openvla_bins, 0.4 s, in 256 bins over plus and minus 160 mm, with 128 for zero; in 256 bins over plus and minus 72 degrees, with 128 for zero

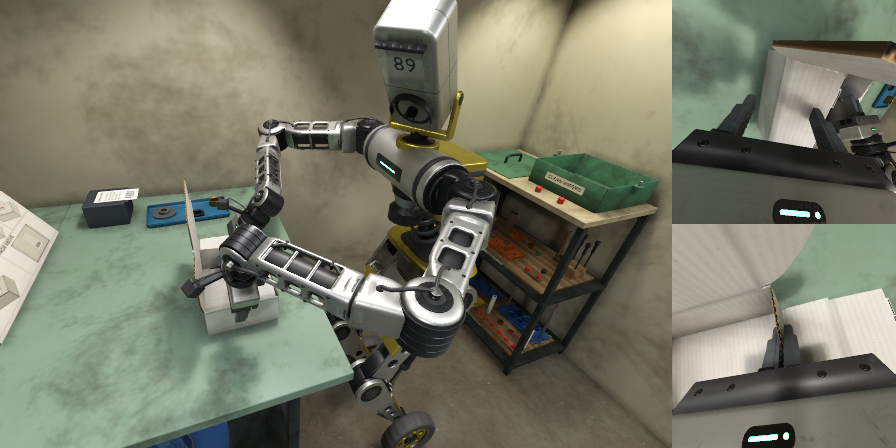R -312 94 901, -67 72 16, -36 -51 78, 3. L -204 151 696, -30 54 79, -31 -83 46, 76. Base. Camera 599, 7 -85 -52

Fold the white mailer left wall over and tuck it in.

128 128 128 128 128 128 0 123 142 151 111 114 134 143 128 128 128
